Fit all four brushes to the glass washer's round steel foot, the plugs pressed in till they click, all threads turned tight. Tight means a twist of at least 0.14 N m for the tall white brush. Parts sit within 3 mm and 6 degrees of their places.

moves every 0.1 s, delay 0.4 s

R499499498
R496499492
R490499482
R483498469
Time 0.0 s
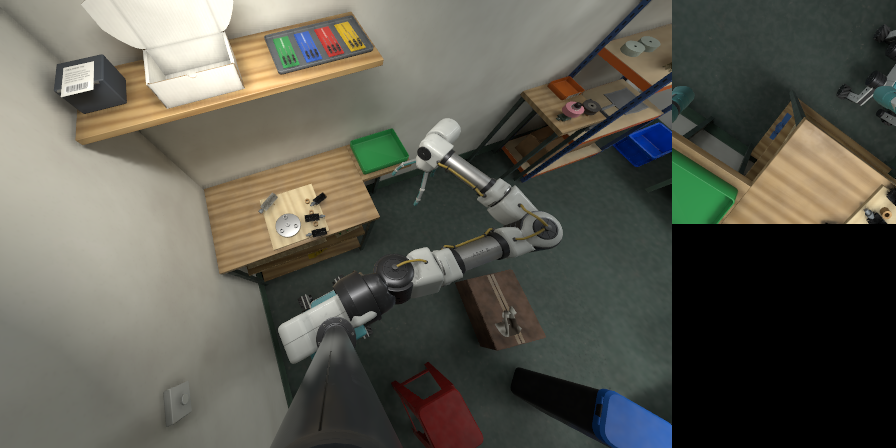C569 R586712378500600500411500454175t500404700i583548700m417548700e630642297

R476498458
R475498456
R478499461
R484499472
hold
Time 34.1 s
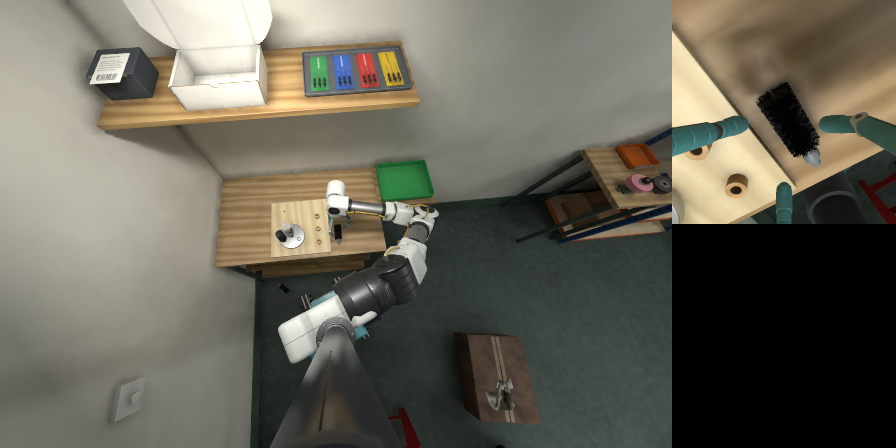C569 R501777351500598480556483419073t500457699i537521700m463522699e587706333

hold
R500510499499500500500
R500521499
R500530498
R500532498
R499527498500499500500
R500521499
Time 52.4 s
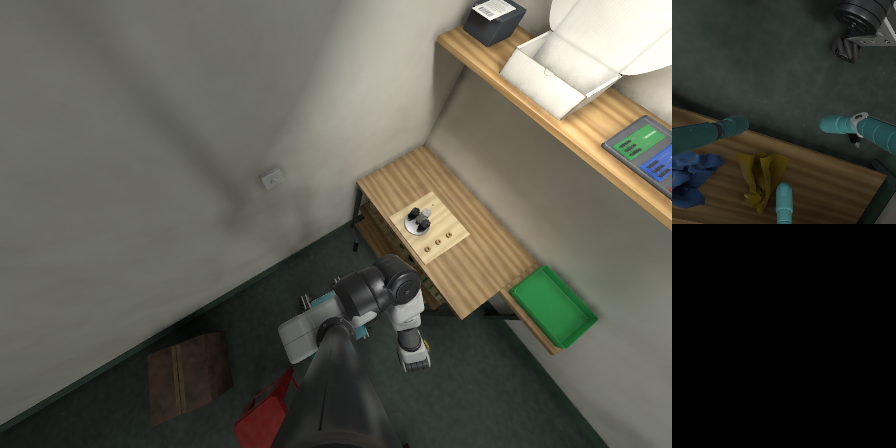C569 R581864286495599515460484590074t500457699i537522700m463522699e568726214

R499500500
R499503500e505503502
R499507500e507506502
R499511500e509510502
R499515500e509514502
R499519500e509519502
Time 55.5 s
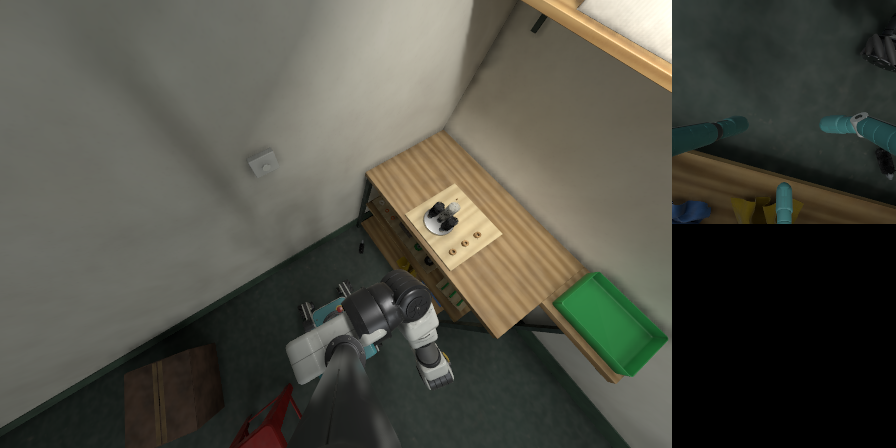C569 R590866268494599514460485590074t500457699i537522700m463522699e583721203

R500528499e502524508
R500529499e502524509
R500527499e502523509
R500526499e502522509
R500526499e502522510
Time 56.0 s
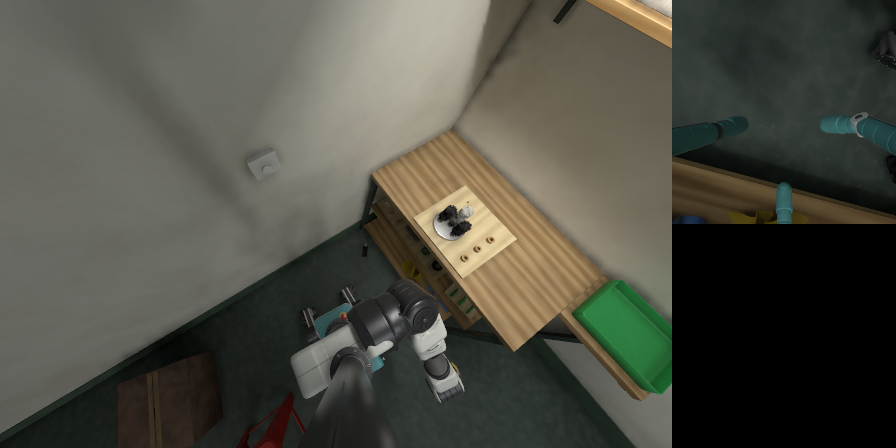C569 R595865258495599514459486590074t500457699i537522700m463522699e589719195

R500526500e501522510
R500526500e501522510
R500526499e501522510
R499526499e502522510
R499528500e501523512
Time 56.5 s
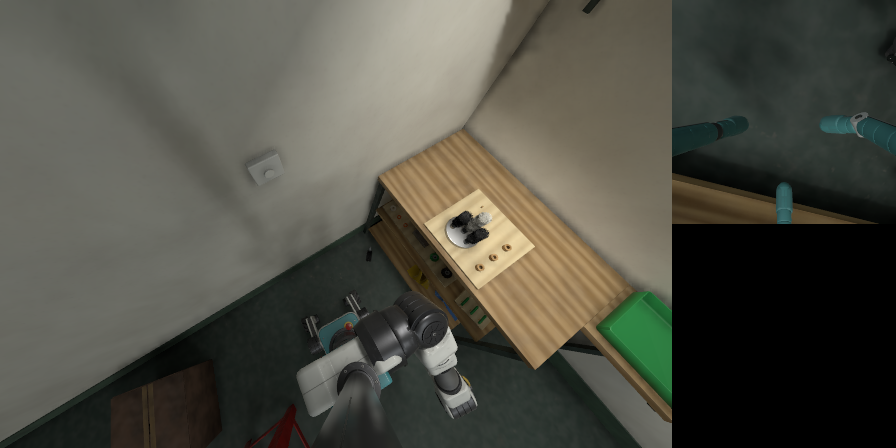C569 R601864245495599514460485590074t500457699i537522700m463522699e595716186

R499526500e501522512
R500524501500500500500e501521512
R500523500e501519511
R499523501e501520511
R499525501e502521512
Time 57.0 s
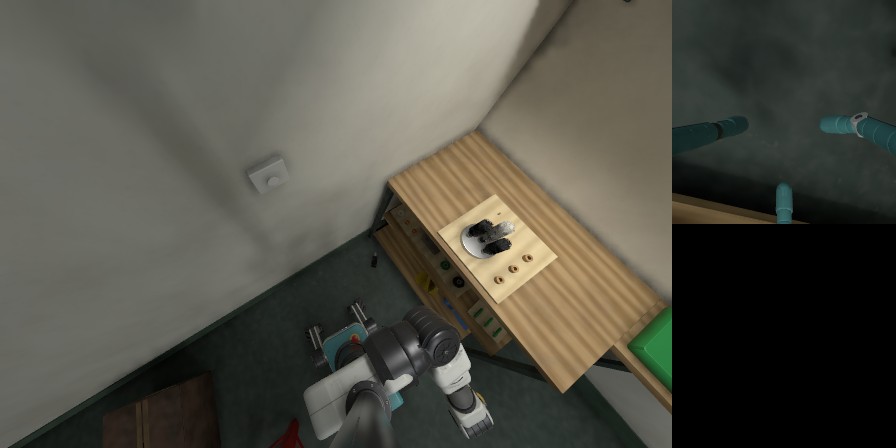C569 R608862231495599514459486590074t500457699i537522700m463522699e602711175

R499524501e502521512
R499522502e503519511
R498519502
R498515503501500501500e503513510
R498510502e503509508
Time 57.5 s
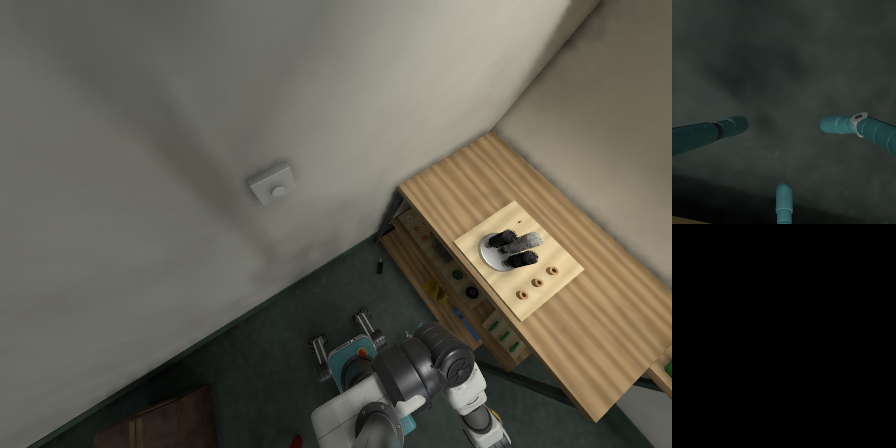C569 R616859218495599513459486590074t500457699i537522700m463522699e609707165

R499506501e504504506
R499502501501500500500e502502503
hold
hold
hold
